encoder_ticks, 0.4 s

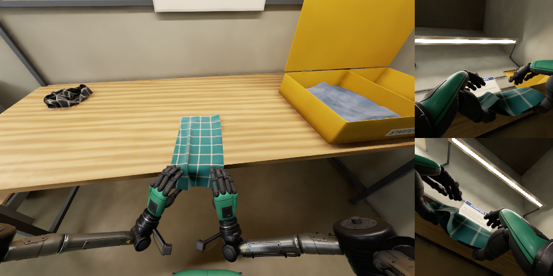R joints 46 26 -109 81 -92 -99 132, 440 -23 789, 97 23 -4, 4 1 100, 78, tips 15 4 125, 21 104 125, 4 90 125, -12 90 122, -27 89 109. L joints 48 45 -106 87 -112 -89 157, 427 91 810, 81 -58 -1, 0 1 -100, 69, tips 15 -4 125, 21 -87 125, 4 -89 125, -13 -89 122, -28 -89 109. Torso joints 226. Base. Head 0 36. Camera 151 0 1279, 71 0 -70, 0 -100 0
2567,2340,807,2974,1005,926,3547,78,15,4,125,21,104,125,4,90,125,-12,90,122,-27,89,109,2589,2560,838,3043,778,1038,3829,69,15,-4,125,21,-87,125,4,-89,125,-13,-89,122,-28,-89,109,226,0,0,2048,2047,2458

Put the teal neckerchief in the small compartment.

2577,2356,787,3014,1004,911,3524,68,15,11,125,21,104,125,4,82,125,-12,84,122,-27,82,109,2606,2575,813,3082,785,1033,3806,56,15,-11,124,21,-80,125,4,-81,125,-13,-82,122,-28,-83,109,226,0,0,2048,2046,2457
